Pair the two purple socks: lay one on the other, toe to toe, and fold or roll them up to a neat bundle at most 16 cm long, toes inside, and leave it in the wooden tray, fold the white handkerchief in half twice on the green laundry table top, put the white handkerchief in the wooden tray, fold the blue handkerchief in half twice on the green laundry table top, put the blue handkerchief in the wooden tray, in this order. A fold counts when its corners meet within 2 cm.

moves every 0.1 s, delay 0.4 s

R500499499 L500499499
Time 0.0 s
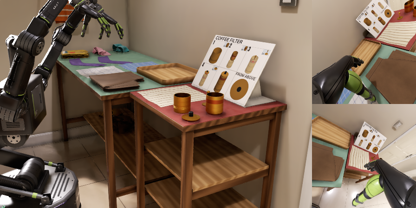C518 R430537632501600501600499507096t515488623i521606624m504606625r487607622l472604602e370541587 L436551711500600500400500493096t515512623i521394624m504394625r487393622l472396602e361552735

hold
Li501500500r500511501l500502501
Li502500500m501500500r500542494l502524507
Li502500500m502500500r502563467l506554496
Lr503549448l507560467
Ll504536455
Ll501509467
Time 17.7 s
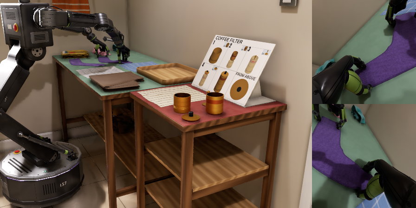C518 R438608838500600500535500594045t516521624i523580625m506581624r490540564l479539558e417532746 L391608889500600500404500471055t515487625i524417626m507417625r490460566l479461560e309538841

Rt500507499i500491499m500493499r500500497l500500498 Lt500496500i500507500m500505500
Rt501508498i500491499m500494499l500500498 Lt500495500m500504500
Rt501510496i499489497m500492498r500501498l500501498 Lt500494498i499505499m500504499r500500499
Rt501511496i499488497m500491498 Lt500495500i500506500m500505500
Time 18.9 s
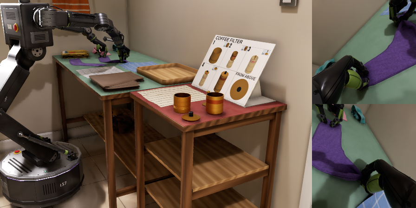C518 R438608839500600501535499594000t517545620i523560625m506559623r490541557l478541551e417532746 L391608889500600500404500471006t515465625i524444626m506443625r490460566l478461559e309538841

R482496505m499489495 L483493506t503477490i497511496m499510495r500500497l501500497e488494507
R482494506m499489495 L484493505t503477490i496512495m499511495r500500497e490493506
R484492505t501518492 L484492505t502487495i498507497m500505497r500500497l501499497
R486489504i497486495e497497503 L486489504t501496499i499503499m500501500r500500497
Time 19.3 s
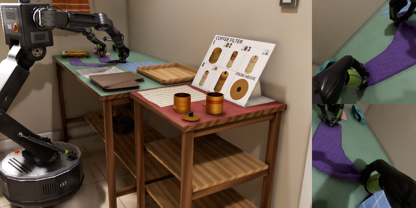C518 R437608839500600500535500594000t517545621i524560625m506559624r490543556l478542551e416531747 L390607889500600500404500471000t515459624i524450625m506448625r490460566l478461559e306537842

R487482502501500500500m500489495 L487482502500500499500t500500499i501501499m500499500r500500497l500500498
R489474500502500499500t502519491i497485494 L489475499501500498500r500499497l500500498
R491469498503500499500 L490469498501500497500m499500500r500499499l500499499
R492467497503500499500m499488494 L491466497501500497500i499501500
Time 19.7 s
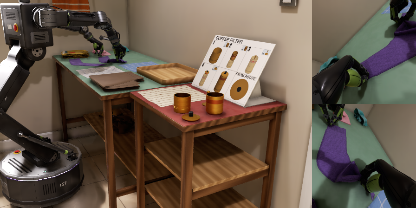C518 R430606842500600500535500594000t517544621i524559625m506558624r490543556l478542551e415529748 L384605892500600500404500471000t515456623i523450625m506450624r490460562l479460556e301534844

R492466497503500499500 L491465498501500497500t500498500l500500501
R492468497503500499500e502478496 L492468498500500497500r499500501
R495480498 L495480498
L499493498500500500500
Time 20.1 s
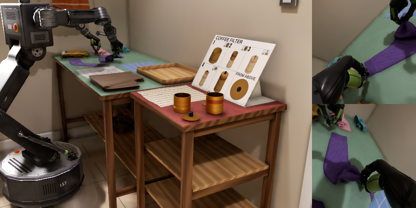C518 R425595843501600503535496594000t517544621i524559625m506558625r490543556l478542551e417520746 L378594893504600501405504471000t515458623i525450625m506449625r490459559l479459554e290527848

Lt501497499i499502499m501501499
R501500498
hold
hold
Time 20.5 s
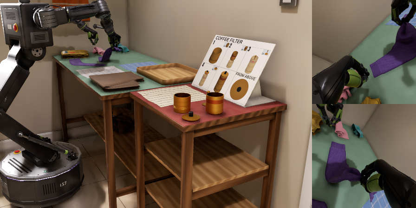C518 R422584843503600507535493594000t517544622i524559625m505557625r490543556l478542551e418513744 L376584893507600502405507470000t515458624i524449626m505449625r490459560l478460554e285523849

R499498497 L499498498
R499497497
hold
hold
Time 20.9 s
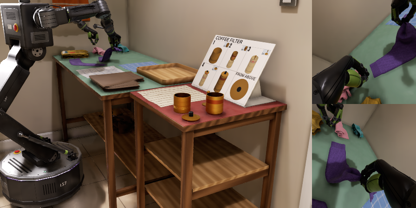C518 R423585843502600506535493594000t517544622i524559625m505557625r490543556l478542551e418513744 L376584893506600502405507470000t515457623i524449625m506449624r490459560l478460554e285523849

R500499498
hold
hold
hold
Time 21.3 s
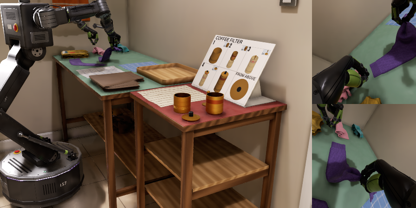C518 R422584842503600506535493594000t517544622i524559625m505557625r490543556l478542551e418513744 L376584893507600502405507470000t515457623i524449625m506448624r490459560l478460554e285523849

R500499498 L501499498
L505503496t500501500i500499500m500498500r500500501l501500501
L511508495500500501500t500515502i502485502m500485502r500500502l500500502
L513510494500500502500t500527501i502473501m501478501l500500503
L514510494t500528500i501473499m500477500r500500502l500500502
L513510494500500501500i498483498m500482499r500500502l500500502
L512510494500500502500i498492499r500500502e521505496
L513510494500500502500i499497500r500500502e521503494
